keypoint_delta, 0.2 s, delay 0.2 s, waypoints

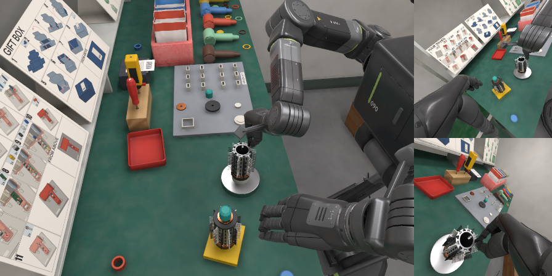R 102 673 599, -4 100 7, -32 -8 94, 0, tips 15 37 124, 17 52 126, 7 45 62, -10 43 56, -22 42 50. L 145 506 250, 8 98 16, 89 0 -45, 96, tips 15 12 123, 21 -106 124, 4 -106 125, -13 -107 122, -28 -104 102. Base. Camera 840, -3 74 67, 100 3 0

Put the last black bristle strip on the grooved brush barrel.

R499498498501500502502500502t499498500i499501500m500499501r500500500l501499501 L500500500500500500499501498 B500500500
